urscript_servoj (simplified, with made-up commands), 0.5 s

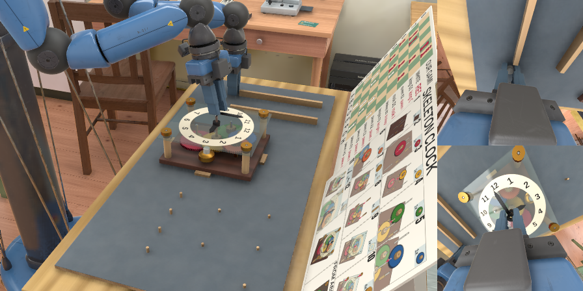R joints -28 15 94 -11 -99 47, 516 -45 135, 24 -9 -97, -39 -92 -1, 16. L joints 8 6 86 1 -92 -8, 464 261 22, 0 0 -100, 0 -100 0, 14. Torso joints 818. Base. Camera 822 -965 685, -26 79 -56, 95 31 0
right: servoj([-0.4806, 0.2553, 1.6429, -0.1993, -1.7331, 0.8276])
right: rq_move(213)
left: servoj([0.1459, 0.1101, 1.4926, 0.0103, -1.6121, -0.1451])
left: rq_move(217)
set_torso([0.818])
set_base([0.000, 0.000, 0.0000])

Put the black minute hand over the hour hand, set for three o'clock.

right: servoj([-0.4796, 0.2461, 1.6031, -0.1978, -1.6853, 0.8365])
right: rq_move(255)
left: servoj([0.1461, 0.1112, 1.4895, 0.0104, -1.6107, -0.1453])
left: rq_move(255)
set_base([0.000, 0.000, 0.0001])
